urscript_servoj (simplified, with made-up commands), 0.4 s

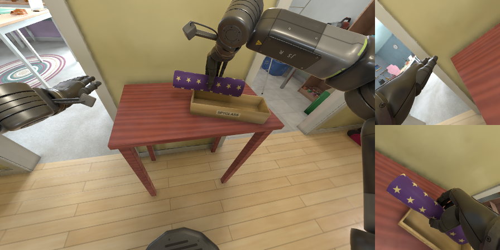R joints 130 38 -94 91 -105 83 -116, 643 -183 127, 1 0 -100, 98 -19 0, 35, tips 17 21 124, 21 71 126, 4 70 125, -12 69 122, -28 67 110. L joints 107 60 -83 116 39 -67 67, 632 250 59, 39 2 -92, -92 -4 -39, 29, tips 56 -104 74, 26 -143 97, 5 -153 102, -17 -145 98, -40 -123 85. Torso joints 108. Base. Head -10 32. Camera 230 -15 367, 64 -15 -75, -17 -98 5
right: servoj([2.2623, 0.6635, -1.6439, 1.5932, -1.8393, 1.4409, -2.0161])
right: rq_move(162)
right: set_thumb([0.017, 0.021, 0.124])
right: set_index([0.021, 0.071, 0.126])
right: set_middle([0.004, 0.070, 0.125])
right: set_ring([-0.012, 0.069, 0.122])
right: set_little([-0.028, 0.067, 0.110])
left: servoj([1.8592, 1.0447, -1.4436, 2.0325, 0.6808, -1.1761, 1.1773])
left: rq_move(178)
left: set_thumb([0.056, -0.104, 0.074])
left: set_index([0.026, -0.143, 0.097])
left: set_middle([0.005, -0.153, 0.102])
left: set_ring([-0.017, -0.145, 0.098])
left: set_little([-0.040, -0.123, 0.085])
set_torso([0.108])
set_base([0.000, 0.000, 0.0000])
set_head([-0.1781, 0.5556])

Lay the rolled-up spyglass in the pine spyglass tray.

right: servoj([2.2733, 0.9000, -1.6491, 1.7499, -1.8624, 1.4826, -2.0168])
right: rq_move(201)
right: set_thumb([0.016, 0.041, 0.120])
right: set_index([0.021, 0.061, 0.123])
right: set_middle([0.004, 0.066, 0.123])
right: set_ring([-0.013, 0.066, 0.122])
left: servoj([1.8586, 1.0434, -1.4442, 2.0310, 0.6800, -1.1762, 1.1771])
left: rq_move(177)
left: set_index([0.027, -0.143, 0.097])
left: set_ring([-0.017, -0.145, 0.097])
set_base([0.000, 0.000, 0.0001])
